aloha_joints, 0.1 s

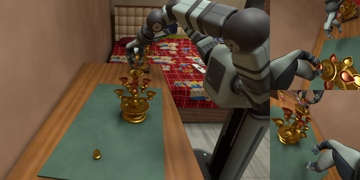R joints 149 49 45 112 40 -23 -49, 481 -178 208, -9 12 -99, 84 55 -1, 35, tips 13 16 104, 20 63 105, 5 63 105, -8 34 55. L joints 141 24 72 96 54 -24 -43, 492 21 294, -1 -2 -100, -77 64 -1, 18, tips 12 -23 104, 21 -54 106, 5 -52 105, -8 -36 47. Torso joints 618. Base. Camera 508 693 547, -2 -87 -50, -100 1 2
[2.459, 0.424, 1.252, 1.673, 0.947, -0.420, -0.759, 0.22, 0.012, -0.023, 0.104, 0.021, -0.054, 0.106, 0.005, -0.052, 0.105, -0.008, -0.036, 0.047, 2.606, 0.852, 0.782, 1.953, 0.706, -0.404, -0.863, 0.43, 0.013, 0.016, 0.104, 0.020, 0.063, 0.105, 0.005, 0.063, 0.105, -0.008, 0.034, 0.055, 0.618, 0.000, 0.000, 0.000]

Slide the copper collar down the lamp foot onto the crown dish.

[2.446, 0.430, 1.250, 1.696, 0.937, -0.397, -0.748, 0.04, 0.014, -0.033, 0.102, 0.019, -0.046, 0.103, 0.005, -0.051, 0.104, -0.008, -0.036, 0.047, 2.606, 0.851, 0.782, 1.953, 0.706, -0.403, -0.862, 0.44, 0.013, 0.015, 0.104, 0.020, 0.062, 0.105, 0.005, 0.063, 0.106, -0.008, 0.034, 0.055, 0.618, 0.000, 0.000, 0.000]
